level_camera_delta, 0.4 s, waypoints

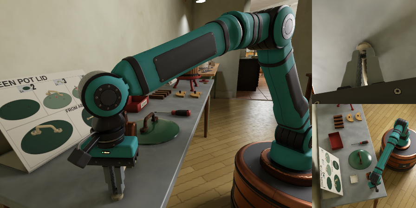R -107 291 319, 0 100 0, -99 0 12, 10. Camera 319, -1 28 96, 100 5 0

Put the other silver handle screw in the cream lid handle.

R500502499500500500490
